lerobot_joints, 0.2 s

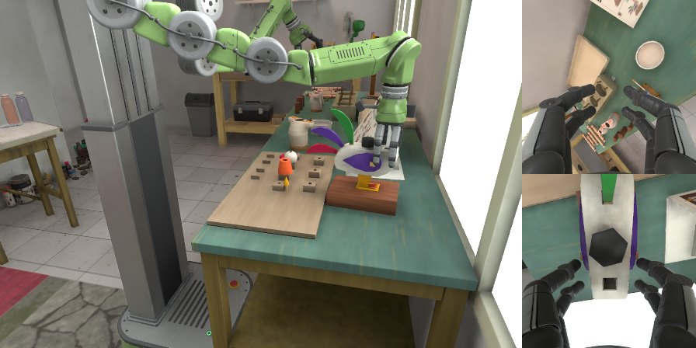R joints -17 64 -6 39 41 -120 -23, 675 -18 148, 0 0 -100, 16 99 0, 79, tips 19 -48 146, 18 48 147, -18 48 147, -18 -48 146. L joints 63 -9 83 59 61 -125 21, 387 626 320, 49 30 -82, -70 -43 -57, 40, tips 18 28 146, 18 -28 147, -18 -28 146, -18 28 146. Torso joints 726. Base. Camera 611 -917 490, -27 87 -41, 96 28 -4
{"right_j1.pos": -16.8, "right_j2.pos": 63.6, "right_j3.pos": -5.8, "right_j4.pos": 39.5, "right_j5.pos": 40.9, "right_j6.pos": -120.3, "right_j7.pos": -22.7, "right_grip.pos": 63, "right_thumb_x.pos": 18.8, "right_thumb_y.pos": -47.6, "right_thumb_z.pos": 146.4, "right_index_x.pos": 18.4, "right_index_y.pos": 47.7, "right_index_z.pos": 146.7, "right_middle_x.pos": -18.4, "right_middle_y.pos": 47.7, "right_middle_z.pos": 146.9, "right_ring_x.pos": -18.4, "right_ring_y.pos": -47.5, "right_ring_z.pos": 146.5, "left_j1.pos": 62.6, "left_j2.pos": -9.4, "left_j3.pos": 82.6, "left_j4.pos": 58.5, "left_j5.pos": 61.2, "left_j6.pos": -124.8, "left_j7.pos": 21.0, "left_grip.pos": 31, "left_thumb_x.pos": 18.3, "left_thumb_y.pos": 27.9, "left_thumb_z.pos": 146.3, "left_index_x.pos": 18.4, "left_index_y.pos": -27.8, "left_index_z.pos": 146.7, "left_middle_x.pos": -18.4, "left_middle_y.pos": -27.7, "left_middle_z.pos": 146.1, "left_ring_x.pos": -18.4, "left_ring_y.pos": 28.1, "left_ring_z.pos": 146.4, "t1.pos": 725.7, "forward.pos": 0.0, "left.pos": 0.0, "turn_left.pos": 0.0}

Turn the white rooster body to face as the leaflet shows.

{"right_j1.pos": -16.8, "right_j2.pos": 63.3, "right_j3.pos": -5.6, "right_j4.pos": 39.9, "right_j5.pos": 40.8, "right_j6.pos": -120.3, "right_j7.pos": -22.6, "right_grip.pos": 62, "right_thumb_x.pos": 18.8, "right_thumb_y.pos": -45.7, "right_thumb_z.pos": 146.4, "right_index_x.pos": 18.4, "right_index_y.pos": 46.4, "right_index_z.pos": 146.7, "right_middle_x.pos": -18.4, "right_middle_y.pos": 46.9, "right_middle_z.pos": 146.9, "right_ring_x.pos": -18.4, "right_ring_y.pos": -46.2, "right_ring_z.pos": 146.5, "left_j1.pos": 62.6, "left_j2.pos": -9.4, "left_j3.pos": 82.6, "left_j4.pos": 58.5, "left_j5.pos": 61.2, "left_j6.pos": -124.8, "left_j7.pos": 21.0, "left_grip.pos": 32, "left_thumb_x.pos": 18.3, "left_thumb_y.pos": 28.0, "left_thumb_z.pos": 146.3, "left_index_x.pos": 18.4, "left_index_y.pos": -28.4, "left_index_z.pos": 146.6, "left_middle_x.pos": -18.4, "left_middle_y.pos": -27.8, "left_middle_z.pos": 146.1, "left_ring_x.pos": -18.4, "left_ring_y.pos": 28.2, "left_ring_z.pos": 146.4, "t1.pos": 725.8, "forward.pos": 0.0, "left.pos": 0.1, "turn_left.pos": 0.0}
